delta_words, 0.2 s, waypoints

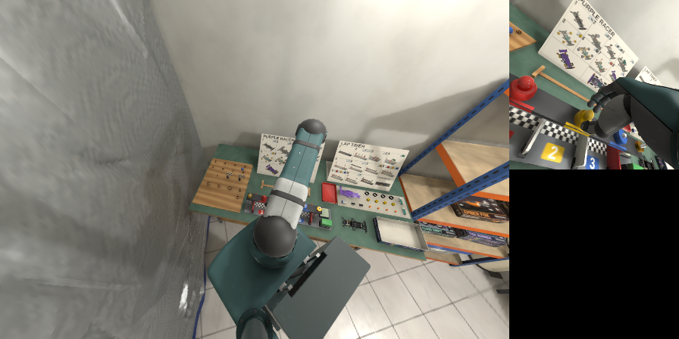R 175 908 443, 4 99 12, 42 -13 90, 29, tips 15 24 124, 24 69 126, 6 68 125. Base. Camera 1053, 0 81 59, 100 0 0

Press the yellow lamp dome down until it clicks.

R up 2 away 1 tipaway 0 close 1t500500500i499499500m500501500 B500500500
